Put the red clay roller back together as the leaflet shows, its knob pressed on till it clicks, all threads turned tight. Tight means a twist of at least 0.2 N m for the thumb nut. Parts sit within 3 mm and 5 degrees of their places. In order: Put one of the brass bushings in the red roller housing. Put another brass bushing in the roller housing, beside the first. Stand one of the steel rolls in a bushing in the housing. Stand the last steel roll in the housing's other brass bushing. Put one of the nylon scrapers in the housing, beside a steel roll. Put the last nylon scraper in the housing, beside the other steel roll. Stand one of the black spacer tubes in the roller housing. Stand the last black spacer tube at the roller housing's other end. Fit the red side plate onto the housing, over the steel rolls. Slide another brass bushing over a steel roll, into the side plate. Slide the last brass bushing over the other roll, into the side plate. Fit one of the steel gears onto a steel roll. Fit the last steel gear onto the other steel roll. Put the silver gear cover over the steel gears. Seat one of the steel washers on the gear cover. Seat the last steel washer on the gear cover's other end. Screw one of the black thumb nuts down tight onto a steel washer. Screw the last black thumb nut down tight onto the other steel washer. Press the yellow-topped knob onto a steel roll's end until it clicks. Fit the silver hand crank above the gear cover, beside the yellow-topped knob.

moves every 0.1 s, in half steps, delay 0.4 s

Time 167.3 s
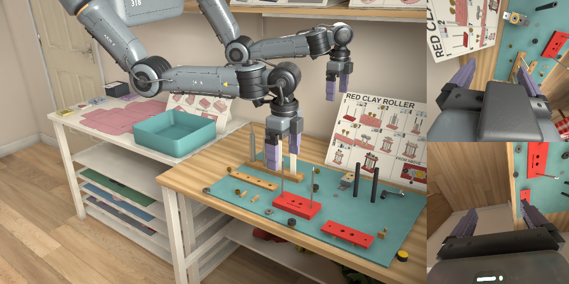C525 R539627474500600500566500575094e456574510 L607625584500600500434500425094e524584615

hold
R492502508500504500500 L490504502499498498500
R481504517500512500500 L475510508499496498500
R464508533499522498500 L451520517498490494500
R449510548497534499500 L430526524496484491500
R433514561497542499500 L411526531495480489500
R427514568497546499500 L405518538493478490500
R426514571497548499500 L403508543493476490500
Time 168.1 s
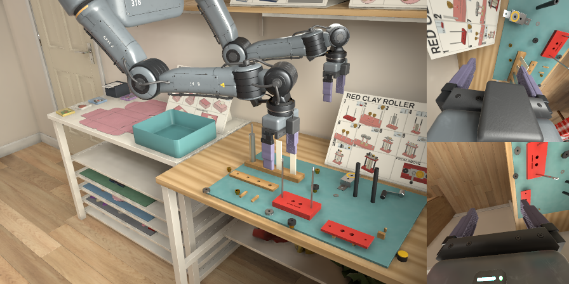C525 R536627476500600500571500570094e454576511 L603626586501600499436500423094e521586617

R425514569497548499500 L403498548493476488500
R425514569498548501500 L406486551493474490500
R425514569498548501500 L410478554492472491500
R428514570497548499500 L419468554493474490500
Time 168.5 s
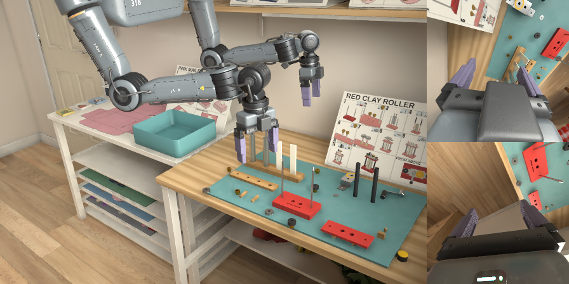C525 R522629490501600497590500544094e438586517 L584631593510599496449502414094e500592626

R422514568498546501500 L422464553494476492500e411468551
R428514566498546501500 L442466542495480493500e432470540
R435512561498542501500 L462476527497488497500e450478521
R447510549498534501500 L478486516499494498500e472488512
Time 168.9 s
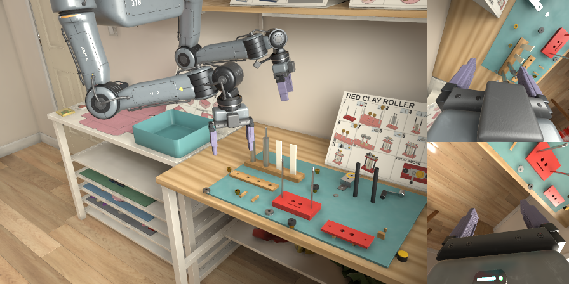C525 R505632505501600495600500509094e419591519 L564627604520598493467500406094e475591637

R463506535498524501500 Le491494508
R480502519500514500500
hold
hold
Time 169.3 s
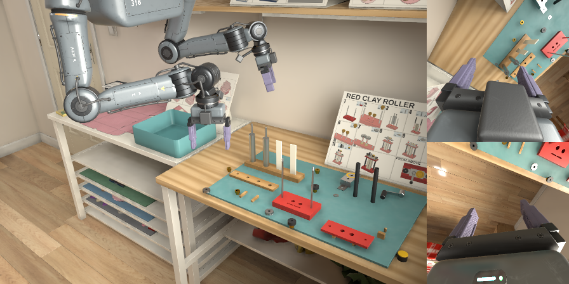C525 R490635519498600493597500476094e405591514 L552620613525597493479498402094e459585645

hold
hold
hold
B500499502
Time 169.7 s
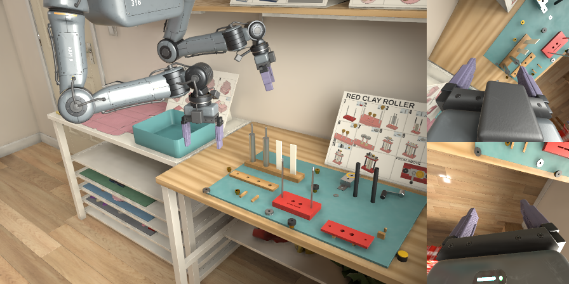C525 R486636523498600493594500467094e401590512 L552620613525597493480498402094e458584646

B501498507
B502496513
L500500500 B502493520
B503491527
B504489534
B505487540
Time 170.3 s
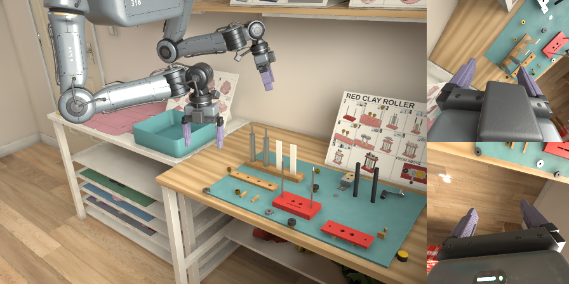C525 R486636523498600493595500468094e402590511 L551620614525597493480498402094e457584646

B505486546
B506484552
B507482557
B508480561
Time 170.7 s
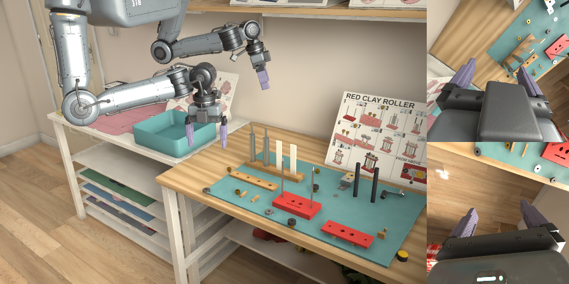C525 R490636523498600493597500476094e406590504 L547620619526597495488498401094e451584643

B509479566
B509478570
B509477574
B510476577
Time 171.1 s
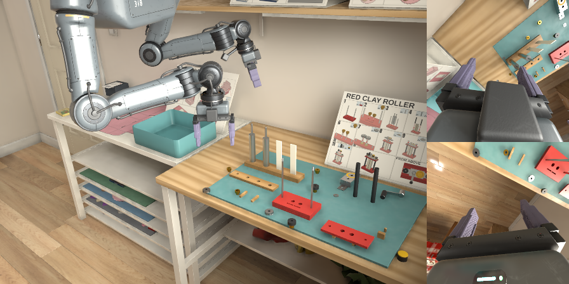C525 R496636525500600492600500491094e416590493 L538620628526597499504498400094e439584637

B510475579
R502500499500500500500 B511474581
B511474582
B511474583
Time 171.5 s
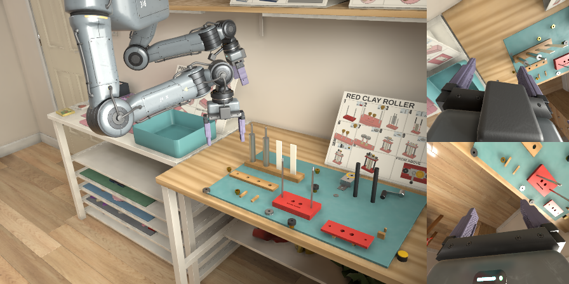C525 R504636528501600492599500512094e433590480 L523620638526597505525498403094e425584625

B511474584
B511474584
B511474583
B510475581
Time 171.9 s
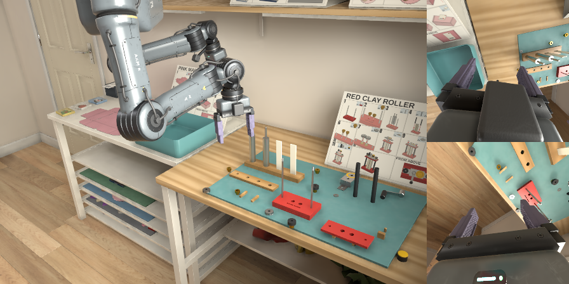C525 R513636534503600493593500536094e456590470 L504620645524597511548498412094e412584609

B510475579
B510476577
B510477574
B509478570
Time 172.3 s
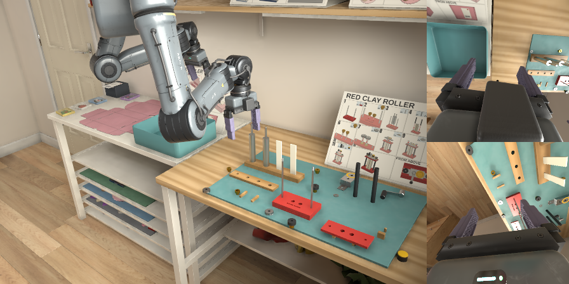C525 R520636542505600494581500559094e481590466 L483620647520597517569498427094e403584589

B508479566
B507480562
B507482557
B507484552
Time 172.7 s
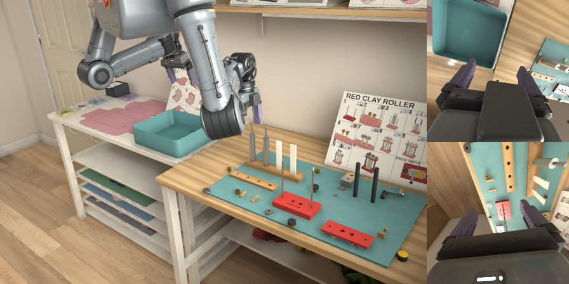C525 R524636551506600495565500576094e504590468 L464620644516597521584498445094e399584569

B506485546
B505487540
B504489534
B503491528
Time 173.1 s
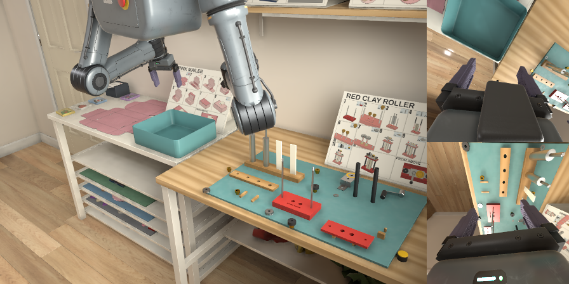C525 R526636558507600496549500587094e522590473 L449620639511597524593498462094e400584552

B502493521
B501496514
B501498507
hold
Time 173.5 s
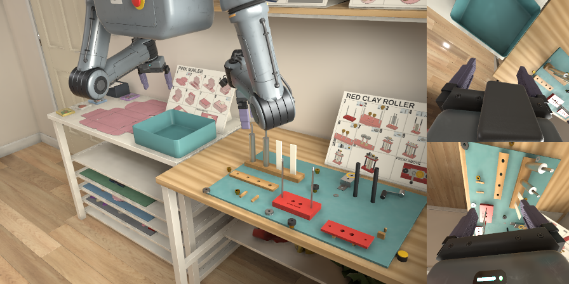C525 R527636564507600497537500593094e533590479 L440620634508597525597498475094e402584542

hold
hold
hold
hold
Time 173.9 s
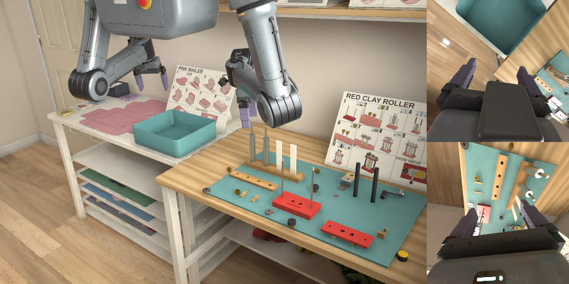C525 R526636566507600498533500594094e537590481 L437620632507597525598498479094e403584538

R500504500 L500504500
R500518500e500518500 L500518500e500518500
R500534500e500536500 L500534500e498536501
R500546500e500544500 L500546500e502544499
R500550500e496542500 L500550500e511542495
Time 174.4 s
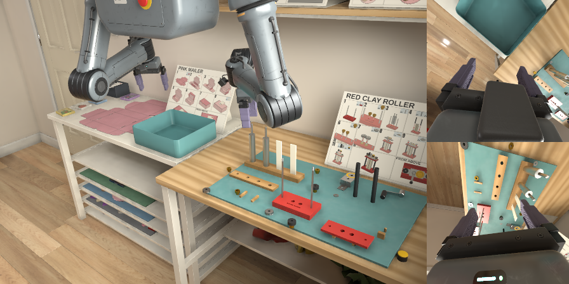C525 R527636566507600498533500594094e537590481 L437620632507597525598498479094e403584538

R500546500e497540499 L500546500e509542496
R500538500e500540500 L500540500e500540500
R500528500e505540502 L500528500e485538506
R500514500e505524502 L500514500e483524507
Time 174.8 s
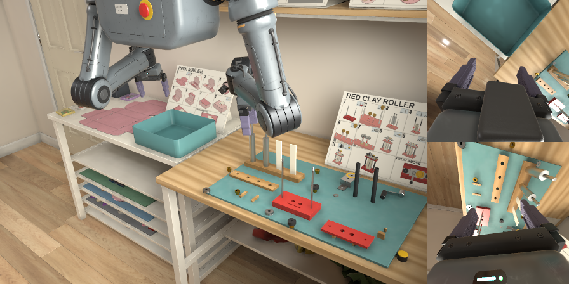C525 R527644566507600498533500594094e537597481 L437628632507597525598498479094e404590538

hold
hold
hold
hold
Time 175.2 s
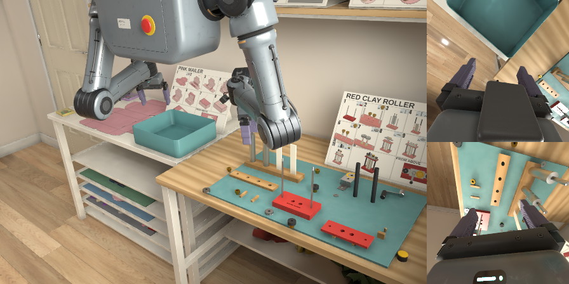C525 R527652566507600497533500594094e537605481 L437636632507597525598498479094e404599538

R496498495500506500500
R491502489500510500460
R482528479499514498460
R474556470499518498460
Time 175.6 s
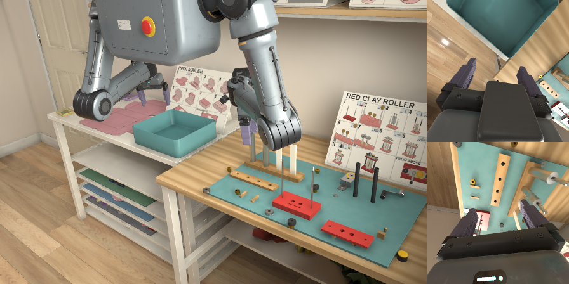C525 R527652566507600498533500594094e537606481 L437636632507597525598498479094e403600538

R466574462499520498500
R463582459500520500460
R464582461500522500460
R464580461499524498474
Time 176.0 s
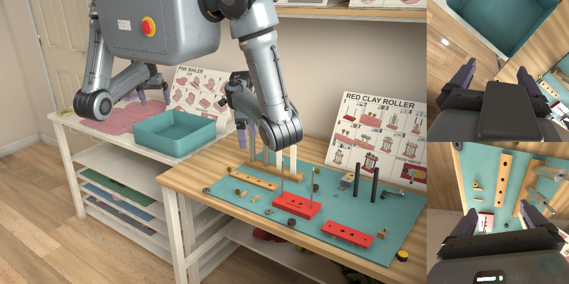C525 R524656563508600496541500591094e538606479 L437636632507597525598498479094e403600538

R466576462499522498500
R471568467500518500500
R480552478500514500500
R492534491
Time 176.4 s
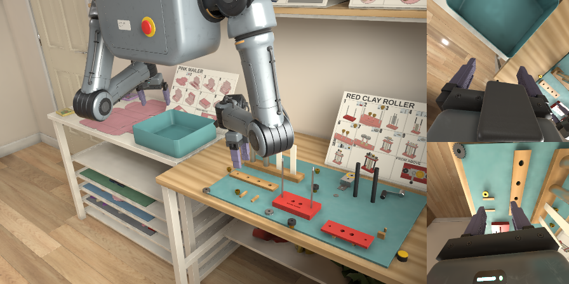C525 R516673554508600495555500583050e531607473 L437636632507597525598498479094e403600538

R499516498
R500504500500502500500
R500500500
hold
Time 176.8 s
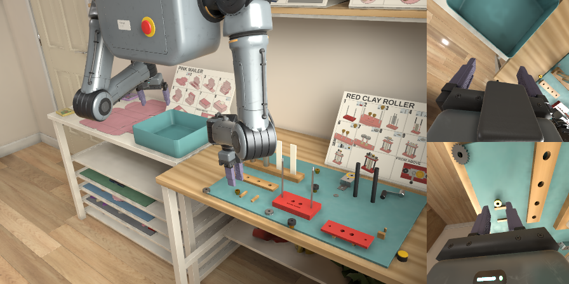C525 R511687548507599493566500576035e520607470 L437636632507597525598498479094e403600538

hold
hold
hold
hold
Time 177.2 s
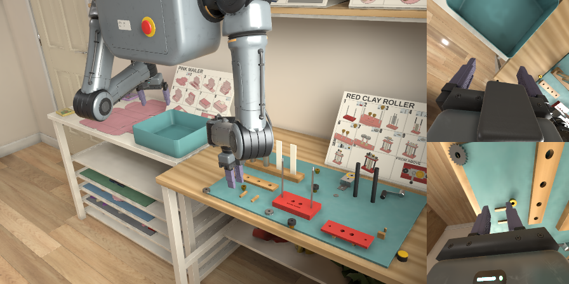C525 R511688548507599493566500575035e518607470 L437636632507597525598498479094e403600538

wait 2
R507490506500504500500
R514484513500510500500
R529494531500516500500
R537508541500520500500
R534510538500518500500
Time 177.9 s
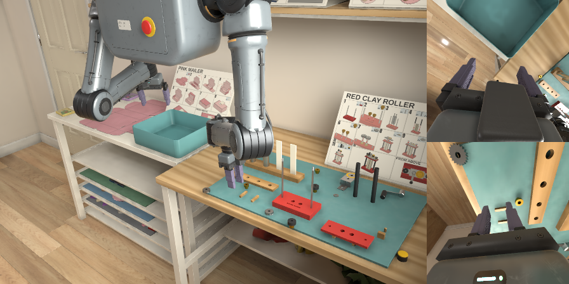C525 R510688548507599493566500575035e518607470 L437636632507597525598498479094e403600538

R526506526499512498500
R514504513
R504502505500502500500
hold
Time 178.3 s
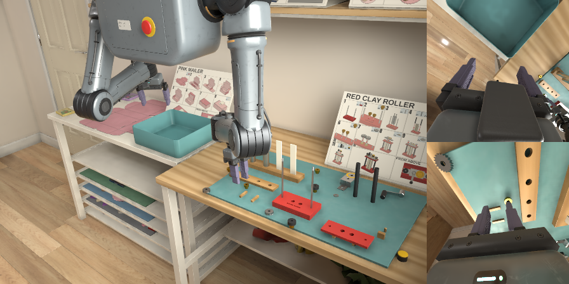C525 R516687554507599492574500567035e517608475 L437636632507597525598498479094e403600538

hold
hold
hold
hold
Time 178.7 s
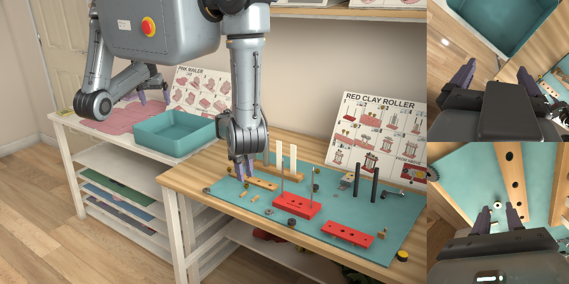C525 R520688557507599491578500563035e516608479 L437636632507597525598498479094e403600538

R499514498
R499528498
R498532501
R498528501502500499500
R500516500
hold
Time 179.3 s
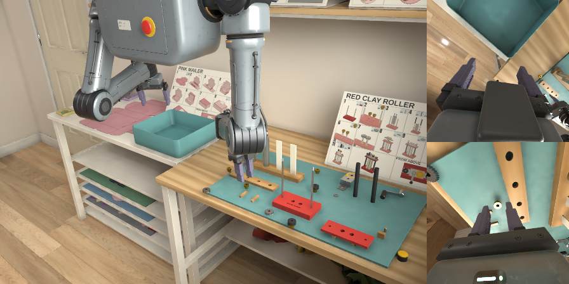C525 R520689557507599491578500563035e515608479 L437636632507597525598498479094e403600538

R501500502
R500500500500500500465
hold
hold
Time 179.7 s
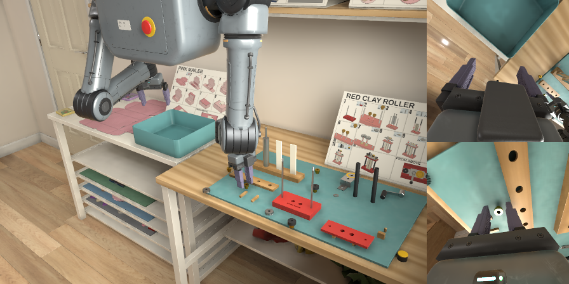C525 R519695557507599492578500563035e511608481 L437636632507597525598498479094e403600538

hold
hold
hold
hold
hold
